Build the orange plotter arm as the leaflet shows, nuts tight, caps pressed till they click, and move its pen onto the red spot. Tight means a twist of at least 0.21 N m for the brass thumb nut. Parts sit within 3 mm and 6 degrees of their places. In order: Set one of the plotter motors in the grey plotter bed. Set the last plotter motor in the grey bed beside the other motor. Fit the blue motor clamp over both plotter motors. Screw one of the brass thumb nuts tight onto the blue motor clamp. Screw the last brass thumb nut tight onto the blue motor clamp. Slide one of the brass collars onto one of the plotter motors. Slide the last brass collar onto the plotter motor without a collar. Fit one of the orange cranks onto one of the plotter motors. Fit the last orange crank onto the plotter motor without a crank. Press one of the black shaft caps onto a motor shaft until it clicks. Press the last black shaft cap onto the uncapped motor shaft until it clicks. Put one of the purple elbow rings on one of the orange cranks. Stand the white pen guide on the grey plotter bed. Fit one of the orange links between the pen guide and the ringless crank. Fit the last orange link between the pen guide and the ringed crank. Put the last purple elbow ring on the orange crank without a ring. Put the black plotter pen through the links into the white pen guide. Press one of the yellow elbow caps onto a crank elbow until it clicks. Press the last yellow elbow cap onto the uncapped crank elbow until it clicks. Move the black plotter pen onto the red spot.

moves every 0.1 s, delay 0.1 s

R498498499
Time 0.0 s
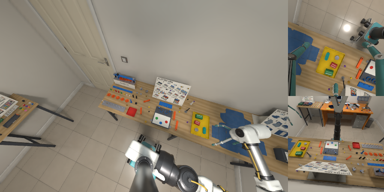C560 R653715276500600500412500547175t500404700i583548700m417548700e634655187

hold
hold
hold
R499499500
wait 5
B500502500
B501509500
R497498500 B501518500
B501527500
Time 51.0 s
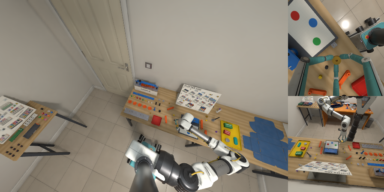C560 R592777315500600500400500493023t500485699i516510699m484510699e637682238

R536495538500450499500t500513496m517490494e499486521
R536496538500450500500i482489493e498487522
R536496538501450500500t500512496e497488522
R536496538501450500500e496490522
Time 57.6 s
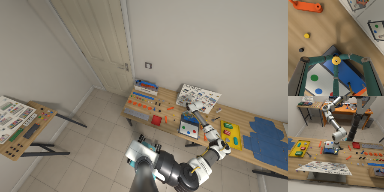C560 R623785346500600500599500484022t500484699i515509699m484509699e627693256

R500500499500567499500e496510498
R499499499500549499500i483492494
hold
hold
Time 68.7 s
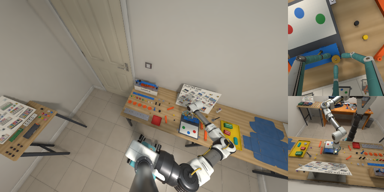C560 R624783346500600500453500588038t500475699i522513700m478512700e630685258

R499499499500424500500e501491503
R499498499500423500500
R499498500500423500500
R498499499500423500500
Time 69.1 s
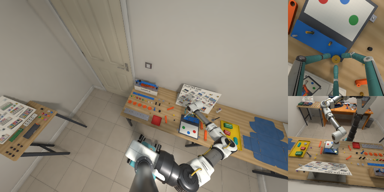C560 R624783346500600500401500512038t500475699i522513700m478512700e630682259

R499498500500423500500e501491502
R499498500501423500500
R499498500501423500500
R498499499500423500500
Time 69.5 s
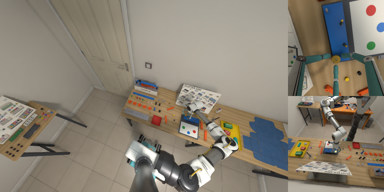C560 R624783346500600500419499441038t500475699i522513700m478512700e631680260

R499500499500426500500e500495503
R498502500500439500500
R499503500500456500500
R499502500501475500500
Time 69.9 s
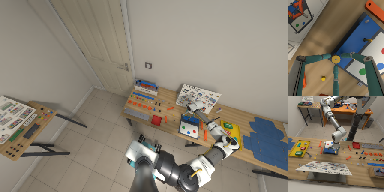C560 R624784346499600500488499401038t500475699i522513700m478512700e631678261

R499501499
hold
R498499499500499499500
hold
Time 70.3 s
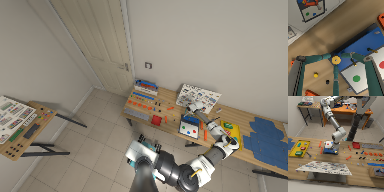C560 R624784346499600500509500400038t500475699i522513700m478512700e631678260

hold
R499498500500500500500
hold
hold
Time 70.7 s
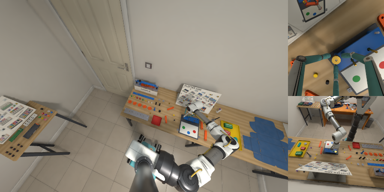C560 R624784346500600500510500400038t500475699i522513700m478512700e631678261

hold
Rt500505500i496497500m505498500
R499499499
Rt500505500i496498500m504498500
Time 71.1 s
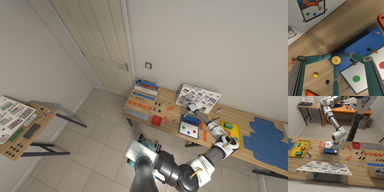C560 R624784346500600500510500400031t500479699i519511699m482511700e631678261

Rt500505500i496498500m504498500
Rt500505499i494497498m506496498
Rt500511497i486492495m515491495
Rt500515495i480489492m521488492
Rt500514495i482489493m519489492
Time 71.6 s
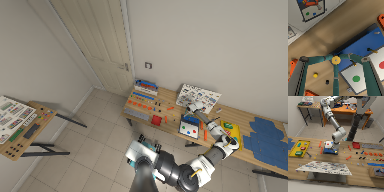C560 R624785346500600500510500400022t500483699i515509699m485509699e631678261

Rt500513495i483490493
Rt500512496i484490494m518490493
R498498500500512500500i483490494
R498498500500534500500t500513496i482489493m519489493
R499498500500555500500e499504500
R499498499500567500500t500511497i484492494m515489494
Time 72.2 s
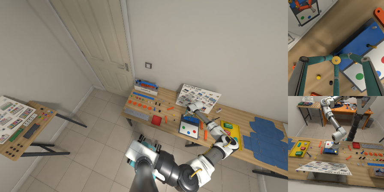C560 R624785346500600500490500401022t500483698i516508699m486510699e631678260

R499498499500572500500i483493494m514489494
R499498499500573499500t500510497e499506498
R499498500500574500500
R499498500500574500500t500512496m515489494
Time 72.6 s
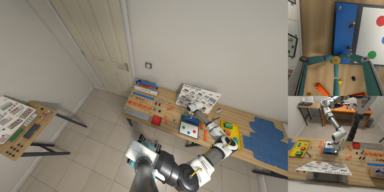C560 R624785346500600500422500437022t500483699i516508699m485509699e630680260

R499499500500574500500i482492493m516488493e499506498
R498498500500574500500i483492494m515489494
R498498500500574500500t500510496i483493494m514489494
R498498500500575500500t500513496i481491493m517488493
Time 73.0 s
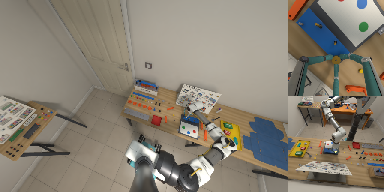C560 R624785346500600500401500515022t500483698i516508699m485509699e630682259

R498499500500574500500t500515495i478490492m519487492e498508499
R499498500500574500500t500517494i476489490m522486490
R499498500500574500500t500515495i478490492m519487492
R499498500500574500500t500517494i476489490m521486490
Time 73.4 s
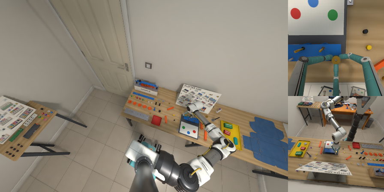C560 R624785346500600500444500583022t500483698i515508699m486509699e630685258

R499498500500574500500t500511497i483493494m514490494e498507499
R499498500500574500500t500513496i481492493m516489493
R498498500500574500500t500511497i483493494m514490495
R498499500500575500500t500513496i482493494m515489494
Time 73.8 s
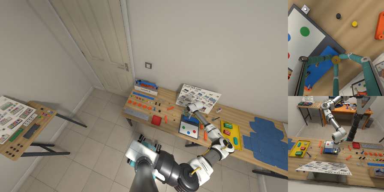C560 R624785346500600500523500597022t500482698i515508699m485508699e629687257

R499499500500574500500t500514496i481492493m516489493e497510499
R499499500500574500500i482492493m517489493
R499498500500574500500
R499499499500574500500t500515495i482491493m519489492
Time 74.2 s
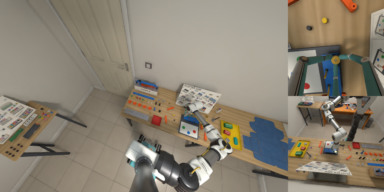C560 R624785346500600500587500549022t500482699i515508699m484508699e628691257

R499498499500574500500t500516494i480490492m521488491e496510499
R498499499500574500500
R499498500500574499500t500517494i478489491m522486490
R499499500500575499500t500516495e495511499
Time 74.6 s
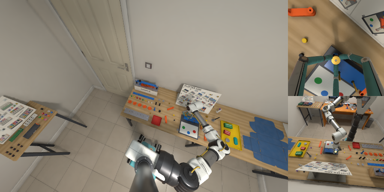C560 R624785346500600500595500469022t500483698i515508699m485509699e627694256

R499498500500562500500
R499498500500540500500i478488491
hold
hold
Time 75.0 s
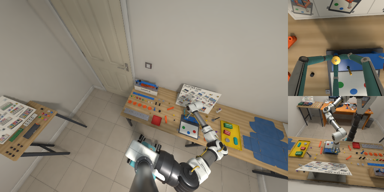C560 R624785346500600500558500419022t500483698i515508699m485508699e626697255

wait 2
R498497500t500512496i483491493m517489493
R498495500t500504499i494497498m506496498
R498494500500496500500t500499500i501500500m499500500
R499493499500489500500t500499500i501500500m499500500
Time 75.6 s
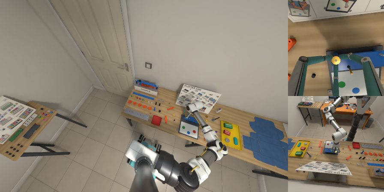C560 R624785346500600500556500417023t500482698i515509699m484509699e625698255

R499493499500470500500t500498500i501501500m499501500
R499495499500449500500t500498500i501501500m499501500e504491501
R499498499500434500500t500496500i503502500m497502500e505488502
R499499499500427500500t500498500
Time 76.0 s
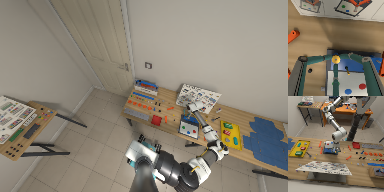C560 R624783347500600500576500435027t500480698i517510699m482510699e626696256

R499499499500425500500t500497501i503502500m497502500
R499499499500424500500t500498501i502501500e504488502
R499499499500423500500t500498501i502501500
R499498499500423500500
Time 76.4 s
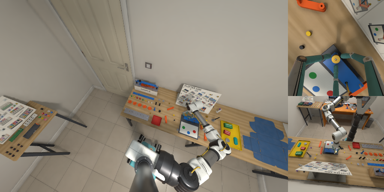C560 R624783346500600500599500512035t500476699i520512699m479512700e628692256

R498498499500423500500t500499500
R498498500500423500500t500499500e503489503
R498499499500423500500
R499498500500423500500
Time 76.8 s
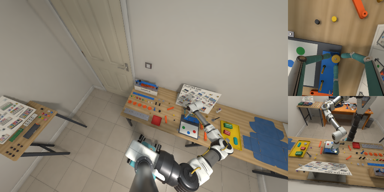C560 R624783346500600500556500583037t500475700i522512699m478512700e629689257

R499499499500424500500
R499498499500424500500e503489503
R498498499500424500500
R499498500500423500500
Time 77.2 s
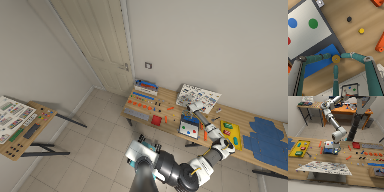C560 R624783346500600500464500593038t500475700i522512699m478512700e630685258

R499498500500423500500
R499499500500423500500
R499498500500423500500e501491504
R498498499500423500500
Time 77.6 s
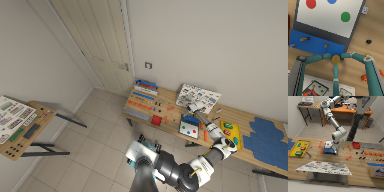C560 R624783346500600500410500544038t500475700i522512699m478512700e630683258

R498498499500423500500
R498499499500423500500
R499498500501424500500e501493503
R499499500500424500500
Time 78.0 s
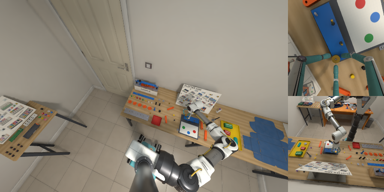C560 R624783346499600500413499451038t500475700i522512699m478512700e631680259

R499499500500424500500
R498501499500426500500e500493502
R498503499501439500500
R499504499501456500500
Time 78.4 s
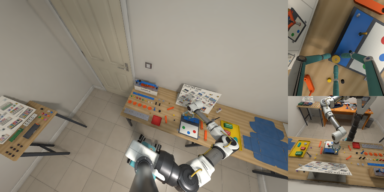C560 R624783346500600499478499402038t500475700i522512699m478512700e631678260

R499503500500474500500
hold
hold
hold
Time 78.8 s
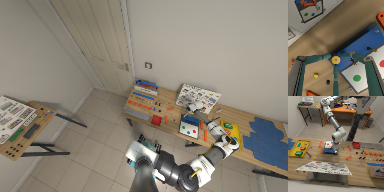C560 R624785346499600500508500400038t500475700i522512699m478512700e631678261

hold
hold
Rt500505500i496498500m505498500
hold
Rt500505500i496498500m504497500
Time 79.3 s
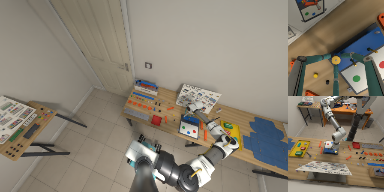C560 R624785346499600499509499400033t500478700i520511699m481511700e631678261

Rt500504500i496498500m503498500
Rt500502499i498499499m503498499
Rt500508497i491495497m511494496
Rt500512496i485491495m517490494
Rt500513496i484491495m517490494
hold
Ri486491495
R499498499501512499500
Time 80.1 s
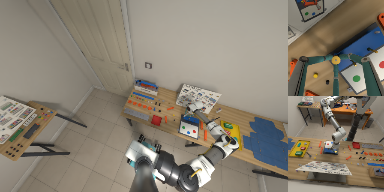C560 R624785346499600499509499400022t500483699i515509699m485509699e631678261

R499498499500534499500
R499498499500555500500
R499499500500568500500i485493494e499506498
R499499499500572500500
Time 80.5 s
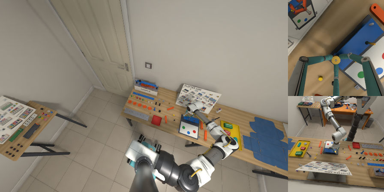C560 R624785346500600500471500404022t500483699i516508699m485510699e631680260

R499498499500573499500
R499498499500574500500m515489494
R499499499500574500500t500513496i482492494m517487493e499507498
R499499499500574500500t500511497i484493495m515488494
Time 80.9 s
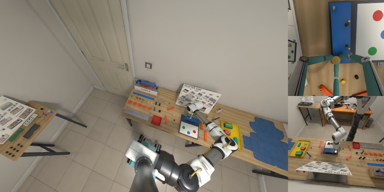C560 R624785346500600500415500447022t500483699i515508699m485510699e630681259

R499498500500574500500t500513496i482491493m517487493
R499498500500574500500t500511497i485492495m515489494
R499499500500574500500e498507499
R499498500500574500500i485492494
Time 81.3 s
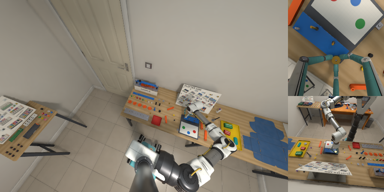C560 R624785346499600500403499526022t500483699i515509699m485509699e630684258

R498499500500574500500i484492494
R498499500500574500500t500513496i481491493m517488493
R499499500500574500500t500511496i484493494m514489494e498508499
R499499500500574500500
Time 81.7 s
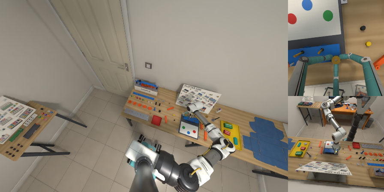C560 R624785346500600500454500589022t500483699i515508699m485509699e630686258

R499499500500575500500
R499498499500575500500
R499498499500574500500e497509499
R499498499500574500500t500513496i483493494m516489494
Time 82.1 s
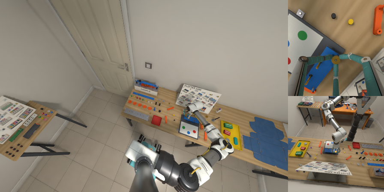C560 R624785346500600500534500594022t500482698i515508698m485508699e629689257

R499499500500574500500t500512496i484493494m515490494
R499499499500574500500e497509499
R499498499500574500500t500514496i482492493m517489493
R499499499500574500500t500512497i485493495m515490494
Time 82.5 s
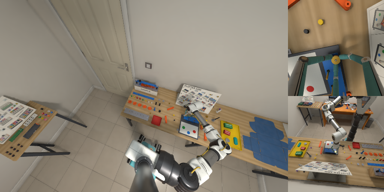C560 R624785346500600500596500529022t500482698i515508698m485508699e628693256

R499499500500574500500t500514496i482492493m517489493
R499499500500574500500t500512497i485493495m515490494e495511499
R498499500500574500500t500514496i483492494m517488493
R498499500500562500500t500512497i485493495m515490494
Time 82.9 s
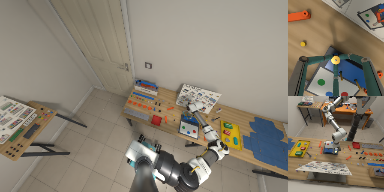C560 R624785346500600500591500458022t500482699i515508698m485508699e626696256

R499499500500540499500
hold
hold
R499499499500502500500i486492495
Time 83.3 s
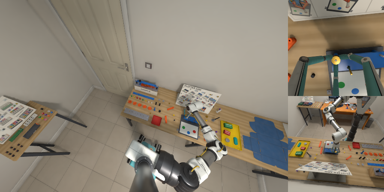C560 R624785346500600500556500417022t500483699i515509698m484508699e625699255

Rt500512496i485492494m517489493
Rt500511497i486492495m515490494
Rt500508498i490494497m511492496
R499497500t500503499i496498499m504497499
R499496500500499500500t500499500i500501500m499500500
